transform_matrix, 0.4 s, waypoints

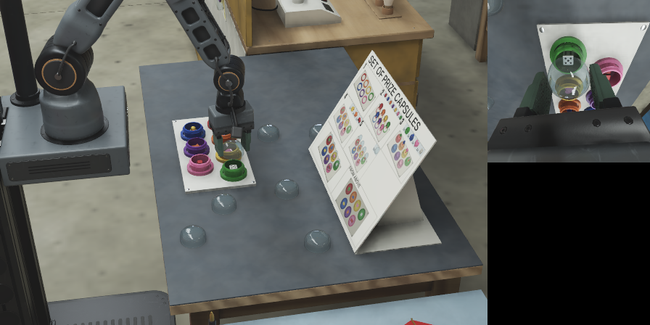R 423 -64 82, 0 -1 -100, -98 -19 0, 54. Base. Camera 245 -1666 1084, 11 83 -55, 99 -14 -2
matrix: 0.187 -0.982 0.003 0.423 -0.982 -0.187 -0.006 -0.064 0.006 -0.002 -1.000 0.082; gripper: 0.054
base: 0.000 0.000 0.000

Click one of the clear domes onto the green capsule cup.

matrix: 0.187 -0.982 0.004 0.423 -0.982 -0.187 -0.002 -0.062 0.002 -0.004 -1.000 0.080; gripper: 0.052
